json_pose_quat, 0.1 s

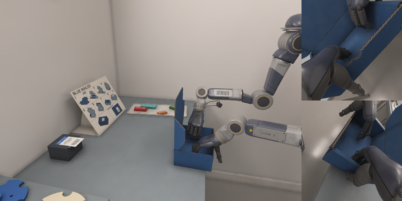R 488 -104 828, 8 -8 -99, 8 99 -7, 21, tips 16 33 123, 21 69 125, 4 70 126, -12 69 121, -27 66 109. L 434 61 818, -1 -1 -100, -94 33 1, 96, tips 15 13 123, 21 -106 124, 4 -106 126, -13 -106 121, -28 -105 102. Base. Camera 482 865 1388, 25 -90 -35, -97 -26 -3
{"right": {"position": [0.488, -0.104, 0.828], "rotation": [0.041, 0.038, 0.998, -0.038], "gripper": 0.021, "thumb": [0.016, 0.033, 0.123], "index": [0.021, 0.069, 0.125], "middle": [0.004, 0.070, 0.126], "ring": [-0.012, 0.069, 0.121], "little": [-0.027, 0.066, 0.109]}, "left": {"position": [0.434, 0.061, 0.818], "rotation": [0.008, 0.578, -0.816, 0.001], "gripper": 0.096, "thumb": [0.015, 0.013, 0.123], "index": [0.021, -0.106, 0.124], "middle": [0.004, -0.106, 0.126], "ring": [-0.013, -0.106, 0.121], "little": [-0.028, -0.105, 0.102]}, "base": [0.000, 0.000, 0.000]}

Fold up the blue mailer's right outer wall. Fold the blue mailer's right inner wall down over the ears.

{"right": {"position": [0.490, -0.106, 0.830], "rotation": [0.043, 0.041, 0.997, -0.038], "gripper": 0.003, "thumb": [0.018, 0.049, 0.117], "index": [0.021, 0.056, 0.122], "middle": [0.004, 0.060, 0.123], "ring": [-0.012, 0.068, 0.121], "little": [-0.027, 0.064, 0.109]}, "left": {"position": [0.428, 0.064, 0.807], "rotation": [0.025, 0.581, -0.813, -0.019], "gripper": 0.088, "thumb": [0.015, 0.012, 0.123], "middle": [0.003, -0.094, 0.126], "little": [-0.028, -0.104, 0.102]}}
